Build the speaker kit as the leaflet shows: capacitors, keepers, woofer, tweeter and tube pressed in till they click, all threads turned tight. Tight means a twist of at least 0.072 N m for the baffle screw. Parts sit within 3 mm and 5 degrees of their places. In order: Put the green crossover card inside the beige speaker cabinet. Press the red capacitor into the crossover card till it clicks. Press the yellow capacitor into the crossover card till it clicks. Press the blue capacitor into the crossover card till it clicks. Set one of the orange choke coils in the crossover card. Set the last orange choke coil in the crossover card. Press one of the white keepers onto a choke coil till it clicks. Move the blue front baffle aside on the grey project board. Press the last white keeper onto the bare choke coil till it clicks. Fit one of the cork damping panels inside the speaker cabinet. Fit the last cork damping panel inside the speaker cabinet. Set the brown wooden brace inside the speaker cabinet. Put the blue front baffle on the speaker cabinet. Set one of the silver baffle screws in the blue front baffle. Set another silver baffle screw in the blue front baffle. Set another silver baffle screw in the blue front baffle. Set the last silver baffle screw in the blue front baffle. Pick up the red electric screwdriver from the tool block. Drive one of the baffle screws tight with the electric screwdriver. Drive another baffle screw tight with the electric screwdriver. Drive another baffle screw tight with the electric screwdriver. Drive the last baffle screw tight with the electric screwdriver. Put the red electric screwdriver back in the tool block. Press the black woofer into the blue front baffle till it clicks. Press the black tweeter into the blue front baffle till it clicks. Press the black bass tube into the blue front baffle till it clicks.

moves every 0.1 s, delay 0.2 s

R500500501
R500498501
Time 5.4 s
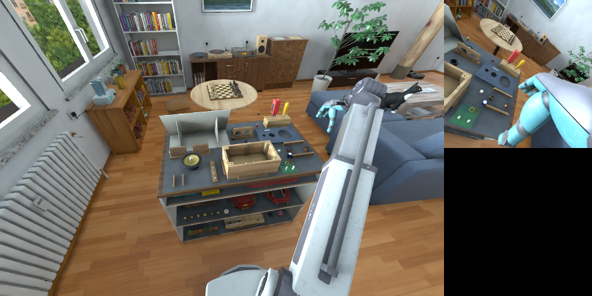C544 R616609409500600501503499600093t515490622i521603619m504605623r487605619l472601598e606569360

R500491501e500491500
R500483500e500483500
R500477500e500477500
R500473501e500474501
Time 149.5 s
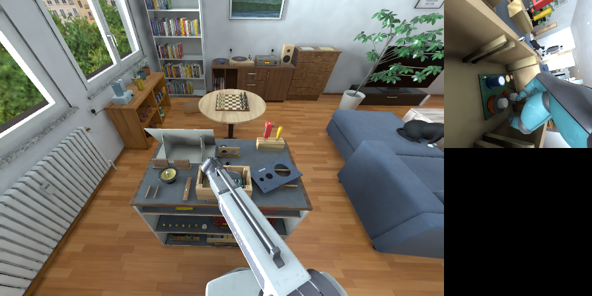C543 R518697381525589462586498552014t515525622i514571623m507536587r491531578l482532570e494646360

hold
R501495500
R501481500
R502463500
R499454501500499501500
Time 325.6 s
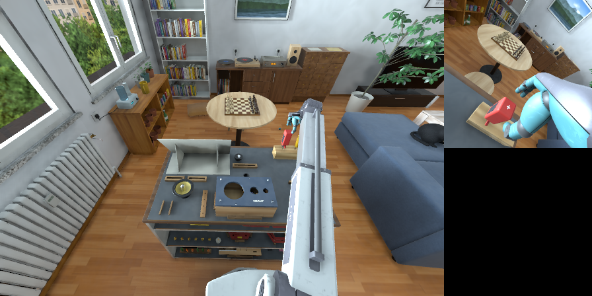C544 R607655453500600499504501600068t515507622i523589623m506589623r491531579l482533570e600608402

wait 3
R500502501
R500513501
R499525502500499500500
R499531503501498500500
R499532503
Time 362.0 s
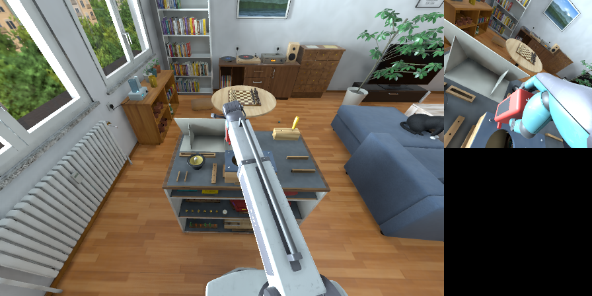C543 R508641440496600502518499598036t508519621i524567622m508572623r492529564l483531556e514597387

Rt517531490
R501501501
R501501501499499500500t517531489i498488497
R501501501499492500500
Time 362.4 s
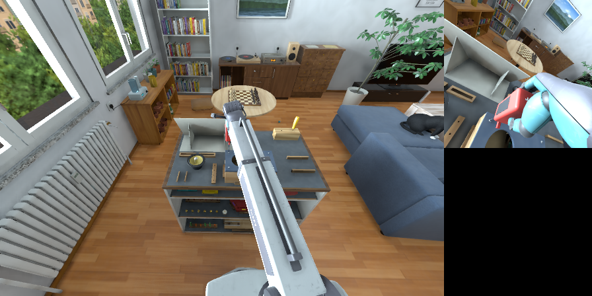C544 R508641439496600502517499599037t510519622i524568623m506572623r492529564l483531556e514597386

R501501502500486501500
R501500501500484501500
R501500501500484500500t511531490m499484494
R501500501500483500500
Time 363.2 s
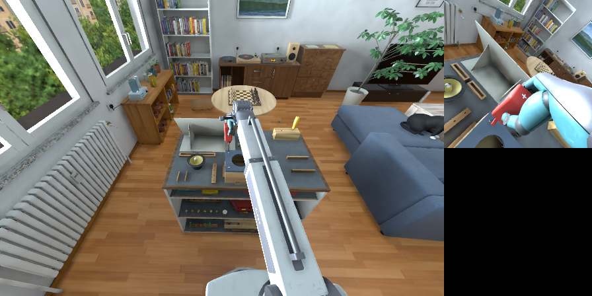C544 R508641440496600500478499597035t525519622i523571623m505568623r492529564l483531556e523597389

R501500500499500500500
Rt496529491i500484497
hold
R502495500
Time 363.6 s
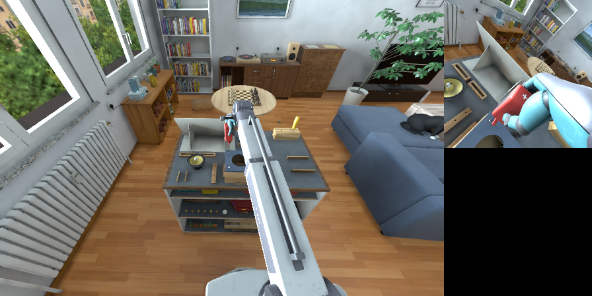C544 R508641440496600500478499597036t523519622i522571623m505569623r492529564l483531556e524596389

R505482498500501500500t497529490m501487495
R514473494500503500500
R531478486500505500500
R544489479500507500500
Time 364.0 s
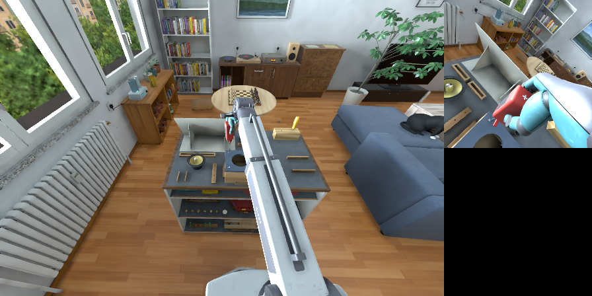C544 R509636439496600500479499598036t519519622i524571623m506570623r492529564l483531556e524594388

R550495476500508500500
R550497476499509500500
R550498476499509500500
R550498476499509500500
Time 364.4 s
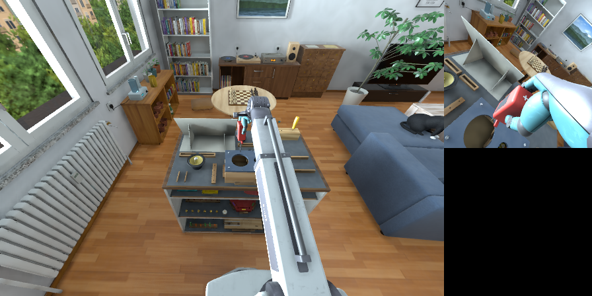C544 R527632430496600501489499599036t517519622i524570623m506571623r492529564l483531556e536589380

R549498476499509499500
R550498476499509499500
R550498476499508499500
R548499477499508499500t500529491i498486497m499484495
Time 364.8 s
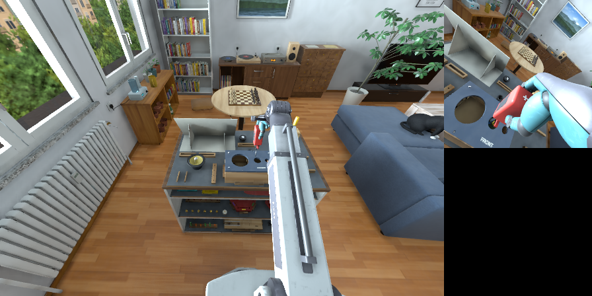C544 R548631419496600500502500600036t517519622i524570623m506571623r492529564l483531556e550589369

R545503479500508500500
R537508483500507500500
R521514490
R508515496499501499500
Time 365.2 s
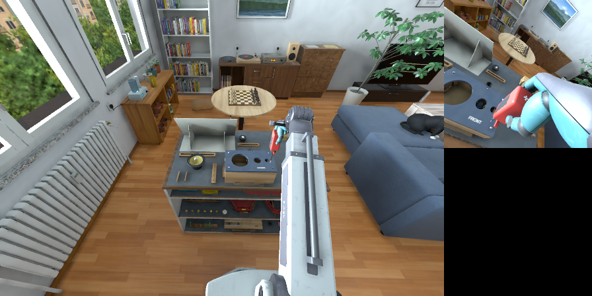C544 R566631411495600501513500599036t516519622i523570623m506571623r492529564l483531556e563590359

R502509500
hold
hold
hold
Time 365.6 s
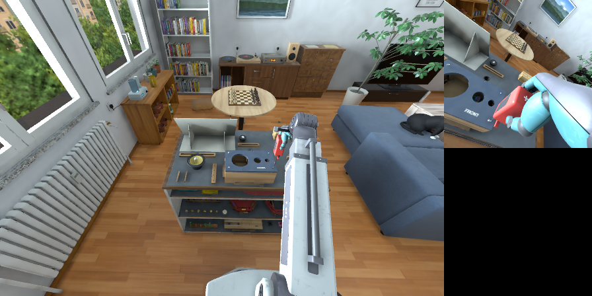C544 R571637408496600500516500599037t515519622i523570623m506571623r492529564l483531556e567594356

hold
hold
R500499501
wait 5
R500501501
R499503502
R498503503
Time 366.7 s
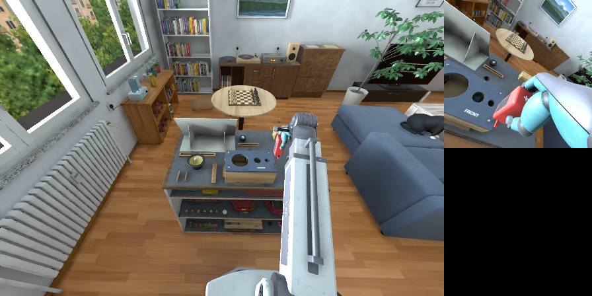C544 R571637408496600500516500599037t515519622i523570623m506571623r492529564l483531556e567594356

R499504503
R500504502
R500504501
R500505500
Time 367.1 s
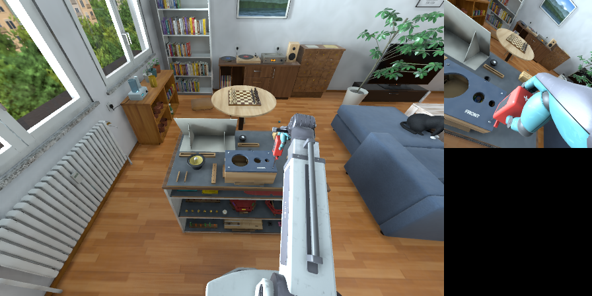C544 R571639409496600500516500599037t515519622i523570623m506571623r492529564l483531556e566595357

R500499501
hold
R501500501
hold
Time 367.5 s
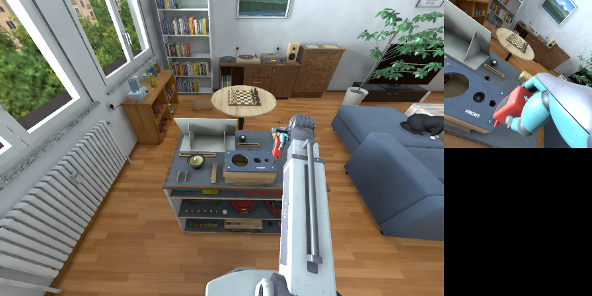C543 R571639409496600500516500599037t515519622i523570623m506571623r492529564l483531556e566596357

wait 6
R500501501
R500503501
R500505500500501500500
R500506500
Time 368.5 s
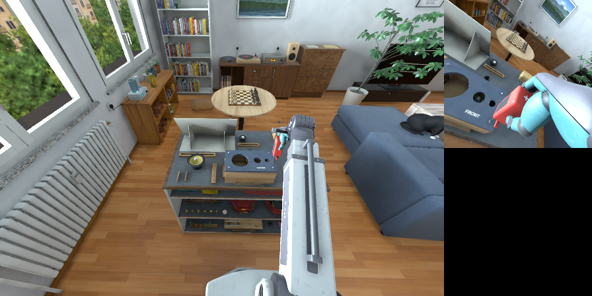C544 R571640409496600500516500599036t515519622i523570623m506571623r492529564l483531556e566596357

hold
R501506501
R501507501
hold
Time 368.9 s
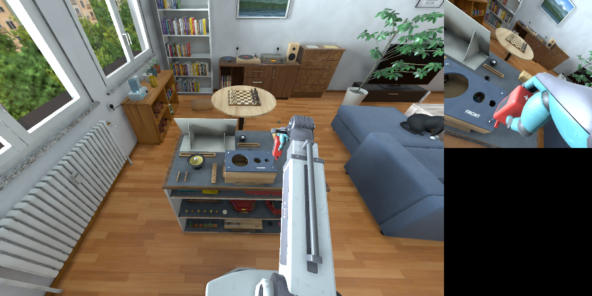C543 R570640409496600501517500599036t515520622i523570623m506571623r492529564l483531556e566597357

hold
R501507501500501500500
hold
hold
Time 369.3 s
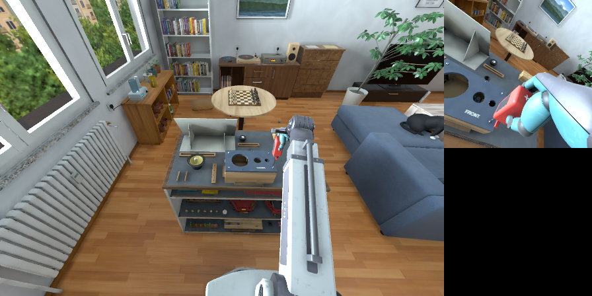C543 R571640409496600501517500599036t515520622i523570623m506571623r492529564l483531556e566597358

hold
hold
hold
R500506501499501500500
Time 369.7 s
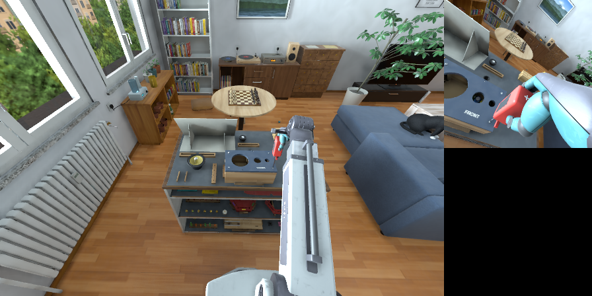C543 R571640409496600501518500598036t515520622i523570623m506571623r492529564l483531556e566597357

hold
hold
R501507500
hold
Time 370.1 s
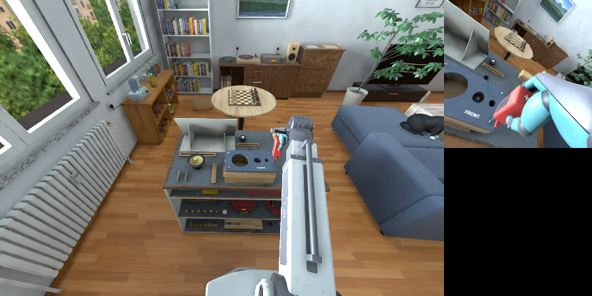C543 R570640410497600500519500598036t515520622i523570623m506571623r492529564l483531556e565597358

hold
R501506501500501501500
hold
R500507500
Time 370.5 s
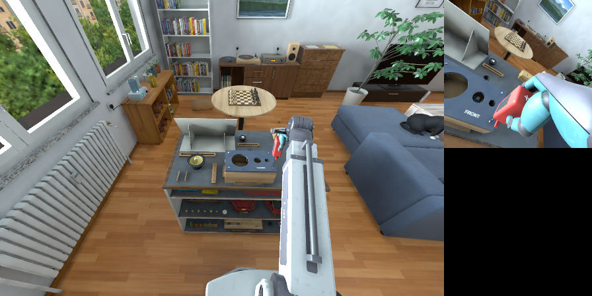C543 R571641409496600501519500598036t515520622i523570623m506571623r492529564l483531556e565597358

hold
hold
R501506501
hold
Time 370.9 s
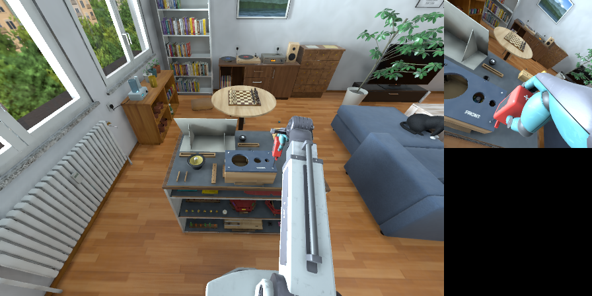C543 R570641409496600501519500598036t515520622i523570623m506571623r492529564l483531556e565597357

R501507501499501500500
hold
hold
hold
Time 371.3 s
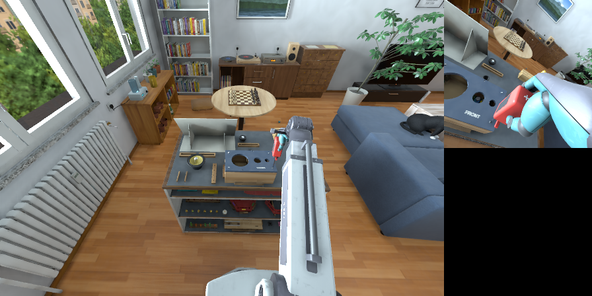C543 R570641409496600500520500598036t515520622i523570623m506571623r492529564l483531556e565598358

hold
R501506500500501500500t511527492i498486497m499479493
R501507500t514528492i498488497
Rt516529491
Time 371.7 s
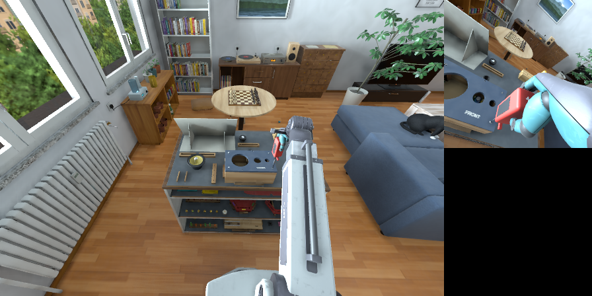C543 R570641410496600500519500598036t506520621i524568623m508573624r492529564l482531556e565598358

R501499501500500500500t517530491
hold
Rt519530490m497480492
hold
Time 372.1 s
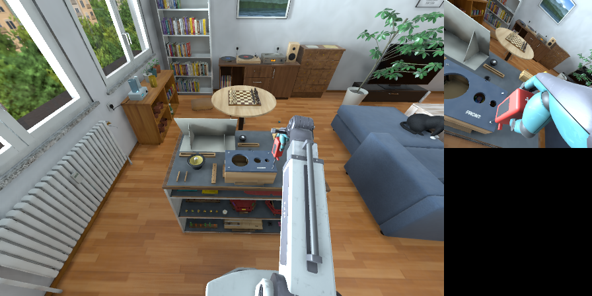C543 R570641410495600500517501599036t507519621i524567622m508573624r492529564l482531556e566597358

Rt520531490i497489497
R500500501500498500500
R500500501500491500500
R500500501500486500500t520531489
R500500501500484500500
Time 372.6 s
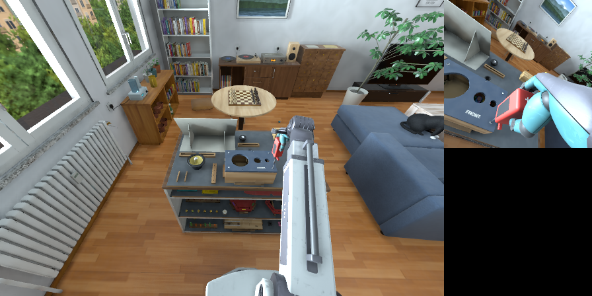C544 R570641409495600500515500599036t508519621i523568622m507573623r492529564l482531556e566597357

R499500501500483501500
R498500501500483501500t514530490i498486497m499482494
R500499501500488500500
R500499500500495500500t507530490m499484494
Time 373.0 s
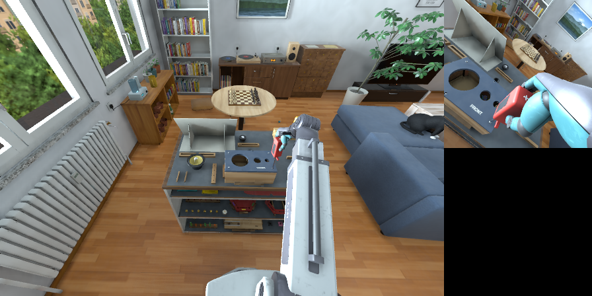C544 R570641409496600499489501599037t518519622i523570623m506571623r492529564l483531556e572597359

Rt503530490m499485494
hold
R500499501500502501500t502529491
hold
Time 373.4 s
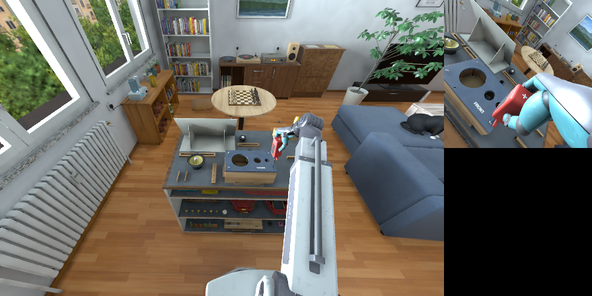C544 R570641409496600498477501597036t522519622i522571623m505570623r492529564l482531556e574597360

hold
R501499500500498500500t502529491i500485497
R500499500500496500500
R500499501500497500500t500529491m500486495
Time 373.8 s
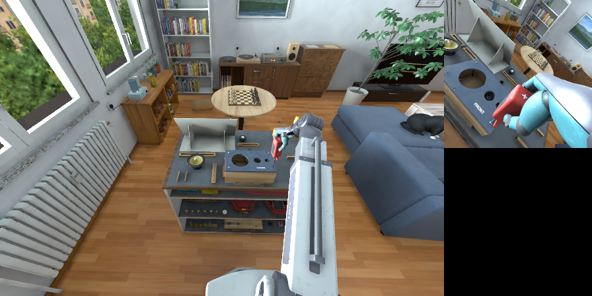C544 R570641409495600498478500598036t521519622i522570623m505570623r492529564l482531556e574597360

hold
hold
Rt498529491
R501498500
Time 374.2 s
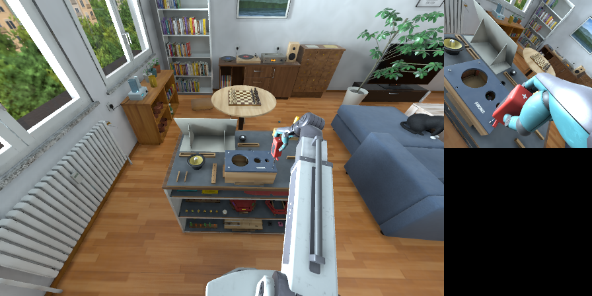C544 R570641409496600498474501597036t521519622i523571623m505569623r492529564l482531556e575597361

R501489500
R500480501
R500474501t499529491
R500474500
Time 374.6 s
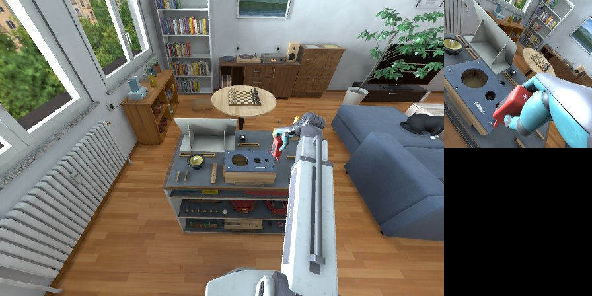C544 R570639409495600498474500597036t519519622i523570623m505570623r492529564l483531556e575596361

R501483500
R501494501
Rt499530490m501485494
hold
